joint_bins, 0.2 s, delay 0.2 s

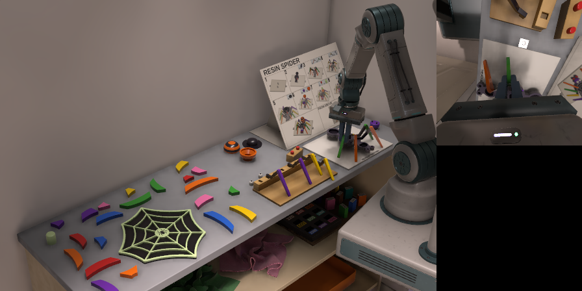R joints 26 32 -15 115 14 35 31, 418 -283 69, 0 0 -100, 99 15 0, 8. Torso joints 542. Base. Camera -400 1453 1108, 54 -68 -50, -78 -62 0

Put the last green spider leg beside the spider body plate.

128 128 128 128 128 128 128 46 128 128 128 128
